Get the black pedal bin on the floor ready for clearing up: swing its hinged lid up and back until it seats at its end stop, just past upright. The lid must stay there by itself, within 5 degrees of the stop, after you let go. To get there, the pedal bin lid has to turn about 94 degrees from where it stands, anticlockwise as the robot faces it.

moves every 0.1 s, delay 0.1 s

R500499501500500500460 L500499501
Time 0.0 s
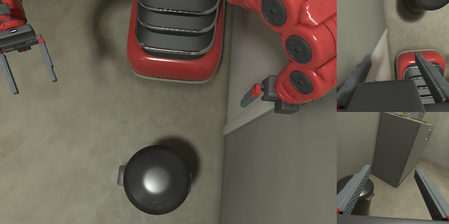C578 R421658297537514408409485461080e435642389 L555652286500600500400500509080e528589325

R503498495501498502460
R507498488503496505460
R512498477505493510460
R517498468508490514469
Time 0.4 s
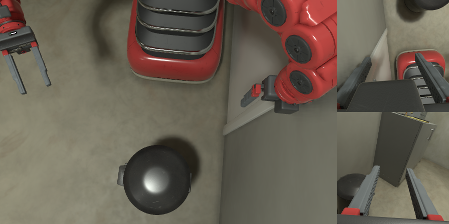C578 R422658295539517410411483458040e434641388 L555652286500600500400500509080e528589325

R520498462509488516500 L501499501
R521498459510487517500
R520498459510487518500
R520497458510487518500
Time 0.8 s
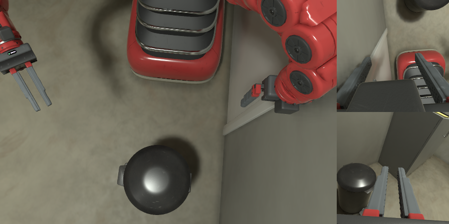C578 R428658283547533418421473444017e429637378 L555652286500600500400500509080e528589325

R521497459511487518500
R520496459511487518500
R520497459511487518500
R519497459510487518500
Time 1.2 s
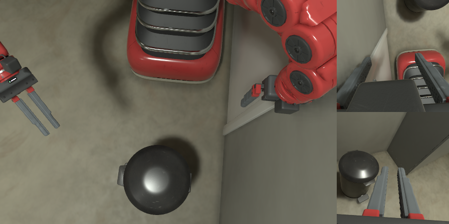C578 R434658269550552431437467430017e425629362 L555652286500600500400500509080e528589326

R519497459510487518500
R518496459510487519500
R518496460510487519500
R518496460511487519500
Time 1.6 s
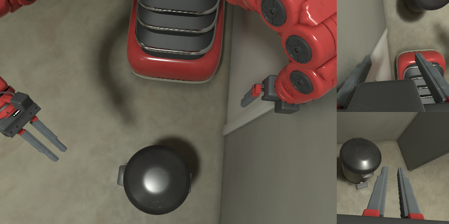C578 R440658255548568445456465418017e424618342 L555652286500600500400500509080e528589326

R516495464510488517500
R513496471508490514500
R509497482506494510500
R506497491503497506500
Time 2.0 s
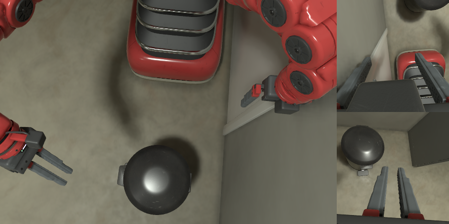C578 R445657243542581458473467409017e429604322 L555652286500600500400500509080e528589326

hold
hold
hold
L500499500
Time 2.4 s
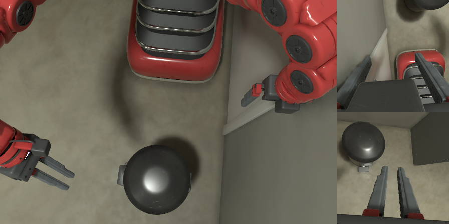C578 R446657242539583461476468408017e432600317 L555652286500600500400500509080e528589326

hold
hold
R500497501
hold
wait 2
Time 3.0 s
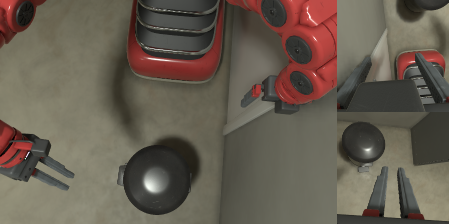C578 R446656242539583461476468408017e432600317 L555652286500600500400500509080e528589325

hold
R500500501 L500500501
R500502501e500502498 L500502501e501504499
R500506501e500506498 L501506501e501508499
R501510501e500511497 L501511501e502513500
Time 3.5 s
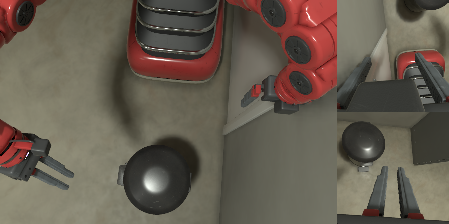C578 R446657242539583461476468408017e432600317 L555652286500600500400500509080e528589326

R501515501e501515499 L501515501e501517500
R500520501e500519498 L500520501e501521499
R500524501e500522498 L500524501e501524500
R500527501e501523498 L500527501e502526500
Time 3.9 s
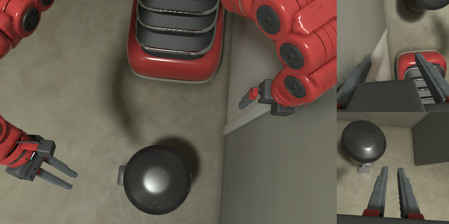C578 R446663242539583461476468408017e432605317 L555658286500600500400500509080e528594326

R501526501e501523498 L500527501e501527500
R500524501e500523498 L501525501e501526500
R500523500e500523498 L500523501e501525499
R500523501e500524497 L500523501e501525499
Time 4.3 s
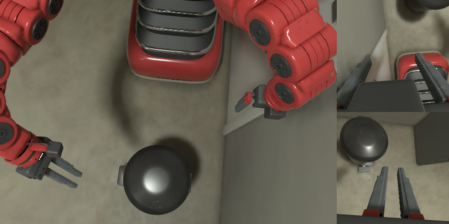C578 R446671242539583461476468408017e432613317 L555667286500600500400500509080e528603326

R500524501e500525498 L500524501e501526499
R501527501e501526498 L501527501e501528499
R500528500e500527498 L501528501e501529499
R501525500e501525498 L500525501e501527499
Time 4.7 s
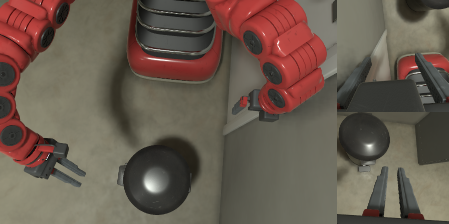C578 R446680242539583461476468408017e432621317 L555675286500600500400500509080e528611326

R500523501e500524498 L500523501e501525499
R500524501e500525498 L500524501e501526499
R500526501e500527498 L500527501e501529499
R501528500e500529498 L500529501e501531499
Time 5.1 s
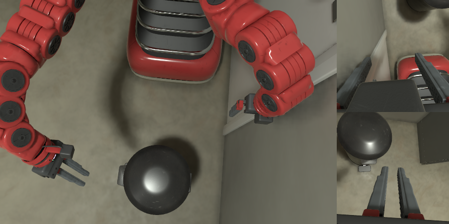C578 R446689242539583461476468408017e432629317 L555684286500600500400500509080e528619326

R500526501e500527498 L500526500e501529499
R500525501e500526498 L500525500e501527499
R500526501e500526498 L501526501e501528499
R500526500e500527498 L501527501e501528500
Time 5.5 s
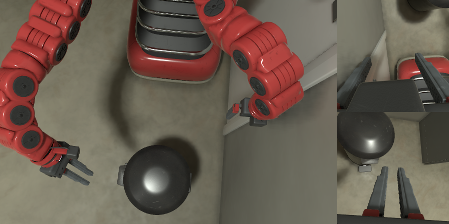C578 R446698242539583461476468408017e432639317 L555693286500600500400500509080e528628326

R501526500e500527498 L500527501e501528500
R500523501e500524498 L500524501e501526499
R499523501e500523499 L500524501e501525499
R500525501e500525498 L500526501e501527499
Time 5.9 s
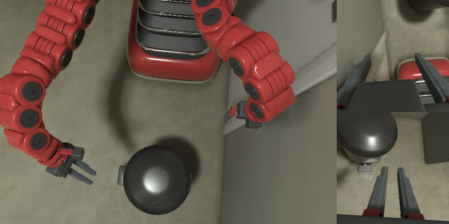C578 R446706242539583461476468408017e432647317 L555701286500600500400500509080e528637326

R501528500e500528498 L500528500e501530499
R501524500e500526498 L500524500e501527499
R500520500e500522498 L500521500e501524499
R500519501e500521499 L501521501e501522499
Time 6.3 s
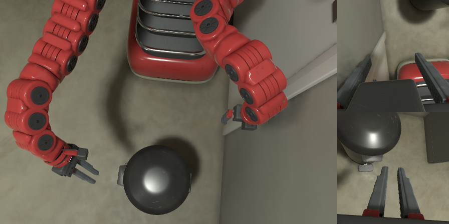C578 R446715242539583461476468408017e432656317 L555710286500600500400500509080e528646326

R500522501e500522498 L501523501e501524499
R500525501e500525498 L500525501e501526499
R501527500e501527498 L500527501e501529500
R501528500e501529498 L500528501e501530499
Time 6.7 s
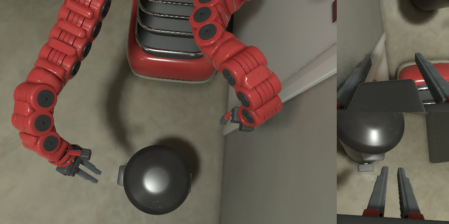C578 R446722242539583461476468408017e432663317 L555718286500600500400500509080e528653326

R500528500e500529498 L500529500e501531499
R500528501e500529498 L500528500e501531499
R500529501e500529499 L500529500e501531500
R501527501e500528498 L500526501e501529499
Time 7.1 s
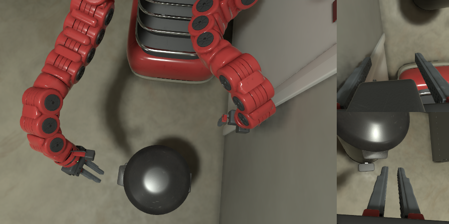C578 R446732242539583461476468408017e432673317 L555727286500600500400500509080e528663326

R500526501e500526498 L500526501e501527500
R500524500e500525498 L500525501e501526500
R499525500e500526498 L501526501e501528500
R501524500e500528498 L500525501e500528499
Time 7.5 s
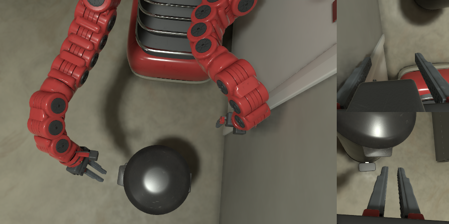C578 R446741242539583461476468408017e432682317 L555736286500600500400500509080e528672326

R501522501e500528499 L500522500e500527498
R500518501e499523499 L500518500e500522498
R500514501e500516498 L500514500e501517499
R499509500e499510498 L500509500e502510500
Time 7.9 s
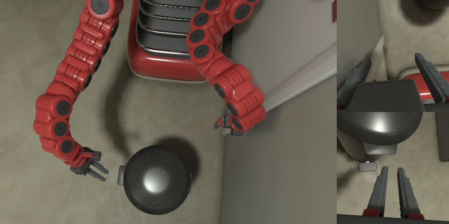C578 R446748242539583461475468408017e432691317 L555743286500600500400500509080e528680325

Le502506500
R499501500
L501501501
hold
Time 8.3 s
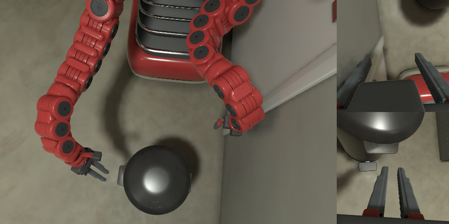C578 R446750242539583461476468408017e432693317 L555745286500600500400500509080e528682325

hold
hold
hold
R505513501
R510526501
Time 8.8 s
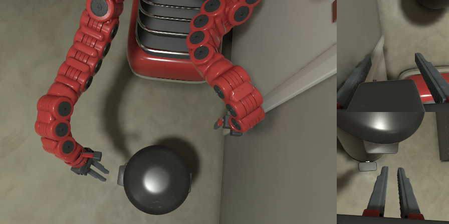C578 R446750242539583461476468408017e432694317 L555745286500600500400500509080e528683325

R516537500
R519539500
R521534500
R521528499
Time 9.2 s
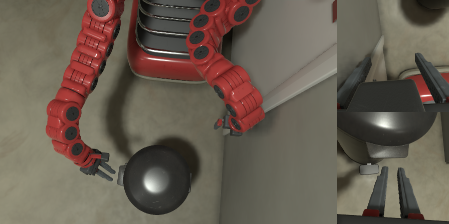C578 R451761242540583461476468408017e435697317 L555745286500600500400500509080e528683325

R518517500
R512506499
R507497500
R503489500
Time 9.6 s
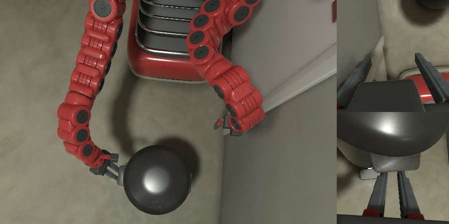C578 R456767241539583461476468408017e439700316 L555745286500600500400500509080e528683325

R500479500
R499470500
R501459500500499500500
R505448499
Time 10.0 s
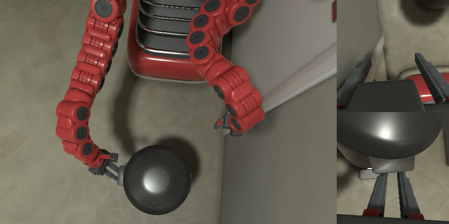C578 R456761242539583460476468408017e439700317 L555745286500600500400500509080e528683325

R510440499
R516436499500500500500
R523437498
R529439498501499500500
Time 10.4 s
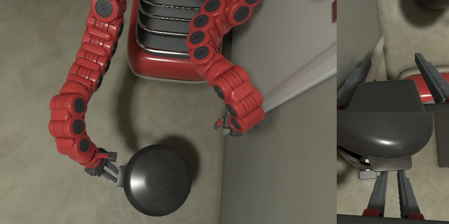C578 R459742241538583460476467409017e439694317 L555745286500600500400500509080e528683325

R536442497501499500500
R541446497
R546449496
R550452496500499500500
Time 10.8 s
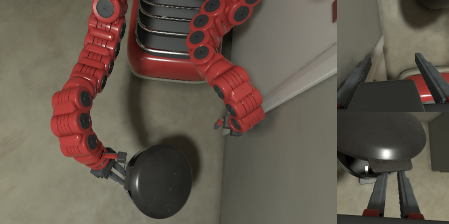C578 R469724240537584460476467409017e444686313 L555745286500600500400500509080e528683325

R553456497
R553458497
R555463496
R558467496500500501500
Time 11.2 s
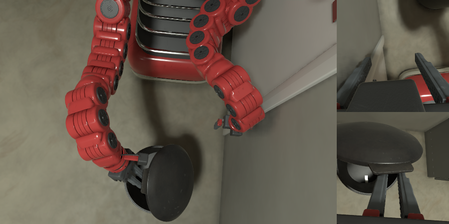C578 R485710239538584461476468408016e455677309 L555745286500600500400500509080e528683325

R559472496
R558477496500500501500
R555481497
R552486497
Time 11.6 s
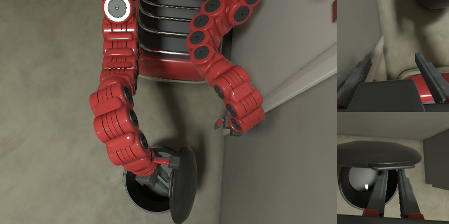C578 R504701237537584461477468408017e469670305 L555745286500600500400500509080e528683325

R546492498
R539495498
R530496498
R523497499
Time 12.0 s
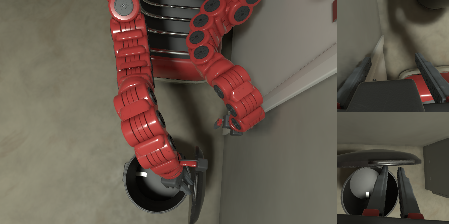C578 R518699236537585462477468408017e481665304 L555745286500600500400500509080e528683326

R515498500
R510499500
hold
R502499500500500501500
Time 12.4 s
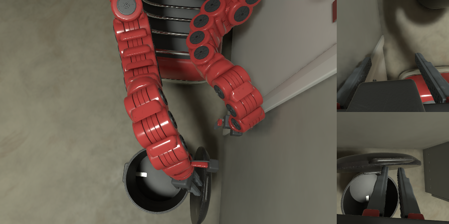C578 R524699236537585461477468408017e485664304 L555745286500600500400500509080e528683325

hold
R500498501
hold
hold
R489498502500500499500
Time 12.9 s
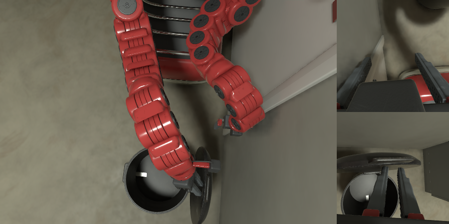C578 R524699236536585461477468408017e486663304 L555745286500600500400500509080e528683325

R476497503500500499540
R459494503500500498540
R449490504500500498540
R443485504500500498540
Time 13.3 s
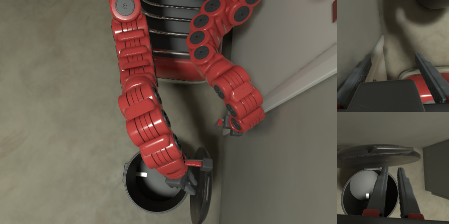C578 R518698236537585461477468408017e481665304 L555745286500600500400500509080e528683325

R444481504500500498540
R453482504500500498540
R465485503500500499540
R479490502500499499540
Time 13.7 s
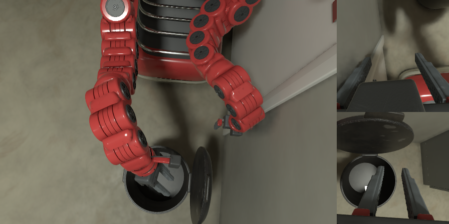C578 R501694238538583460476468409039e467664304 L555745286500600500400500509080e528683325

R489494501501499500527
hold
R498498501500500500500
hold
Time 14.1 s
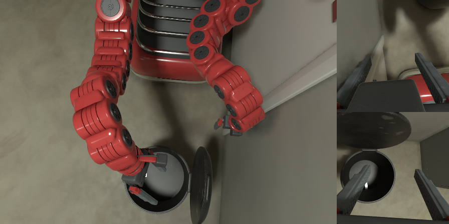C578 R496691238539583461477468408080e462662304 L555745286500600500400500509080e528683325

hold
hold
hold
hold
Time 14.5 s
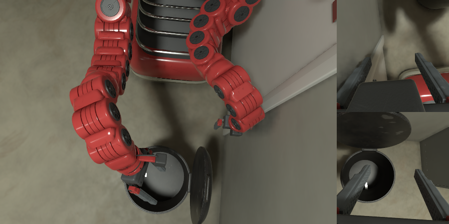C578 R495691238539583461476468408080e462663304 L555745286500600500400500509080e528683325

hold
hold
hold
hold
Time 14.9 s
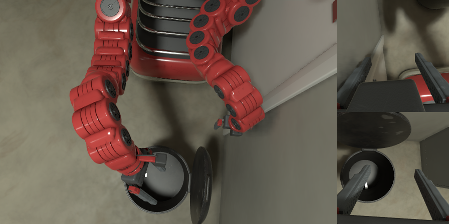C578 R495691238539583461476468408080e462663304 L555745286500600500400500509080e528683325

hold
hold
hold
hold
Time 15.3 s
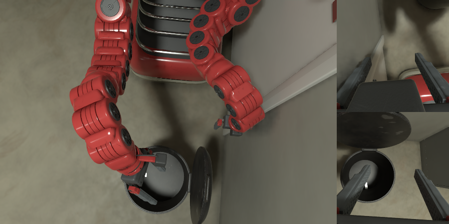C578 R495691238539583461476468408080e462663304 L555745286500600500400500509080e528683325

done
